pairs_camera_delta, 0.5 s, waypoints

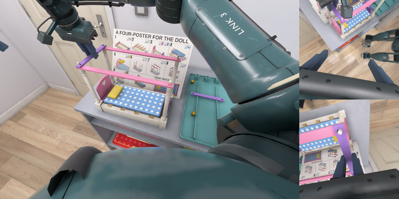R -222 -175 455, 8 40 91, -95 -23 19, 17. L -366 -98 270, 41 45 79, 39 70 -60, 110. Base. Head -27 49. Camera 494, 0 -65 -76

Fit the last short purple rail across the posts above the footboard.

R: position x=+0 y=+1 z=+2 grip=+13 | L: position x=+0 y=+0 z=+0 | head pan=+0.1 tilt=+0.0
